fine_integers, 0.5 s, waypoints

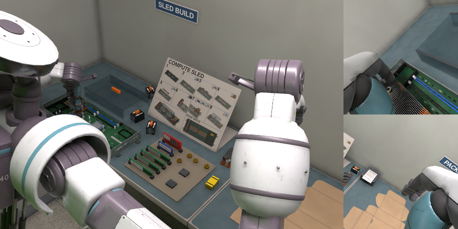R 430 -545 531, 0 0 -100, 100 0 0, 119, tips 21 -14 152, 30 130 154, 6 130 155. L 523 500 78, -1 0 -100, -35 -94 0, 50, tips 22 -10 153, 21 -106 154, 9 -56 78. Base. Camera -291 -811 1133, 61 52 -60, 66 -75 2
42956,-54476,53127,22210,22211,-55,11900,2133,-1359,15191,2993,12958,15361,576,13025,15452,52312,50030,7807,30894,-5510,-117,5021,2197,-1032,15324,2127,-10563,15442,899,-5623,7823,0,0,0

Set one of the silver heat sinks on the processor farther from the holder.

42919,-54531,53154,22210,22211,-49,11900,2125,-1353,15192,2996,12954,15362,572,13023,15453,52073,49904,7045,30927,-5284,-121,3482,2297,-3832,15024,2408,-7774,15140,902,-5560,7880,-3,-4,-1
